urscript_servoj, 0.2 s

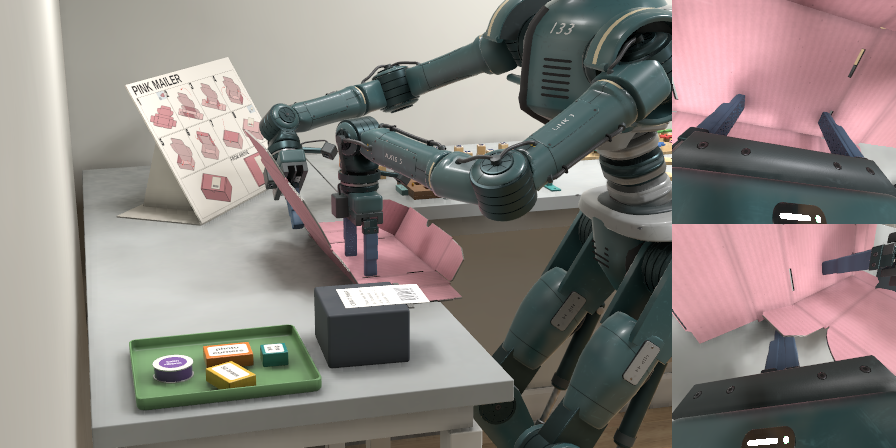R joints 59 43 -67 76 107 -68 17, 526 -162 833, -1 66 -75, -4 75 66, 0. L joints 60 16 -71 87 61 -98 66, 461 35 815, 0 0 -100, -2 100 0, 104. Torso joints 361. Base. Camera 927 1766 1384, -23 -93 -27, -97 24 -2
servoj([1.0282, 0.7551, -1.1690, 1.3264, 1.8730, -1.1849, 0.3022]) # right
rq_move(255) # right
servoj([1.0490, 0.2781, -1.2308, 1.5224, 1.0575, -1.7076, 1.1458]) # left
rq_move(15) # left
set_torso([0.361])
set_base([0.000, 0.000, 0.0000])

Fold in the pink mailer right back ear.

servoj([1.0185, 0.8734, -1.1999, 1.6039, 1.7646, -1.0784, 0.4523]) # right
servoj([1.0374, 0.2796, -1.2438, 1.5132, 1.0498, -1.6930, 1.1279]) # left
rq_move(14) # left
